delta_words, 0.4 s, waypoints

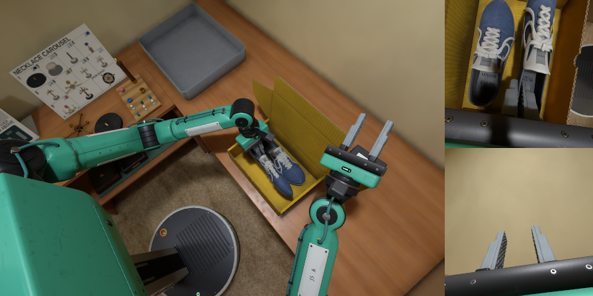R 239 444 206, 44 -44 78, 72 -34 -60, 38. L 13 789 280, 23 93 -30, -80 1 -60, 5. Base. Camera 1724, -15 92 36, 99 16 0

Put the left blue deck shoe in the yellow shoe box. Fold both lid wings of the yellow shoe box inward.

R right 91 down 13 near 31 tipaway 10 cw 3 tipleft 36 open 3 L down 68 tipaway 0 close 5 B500500500
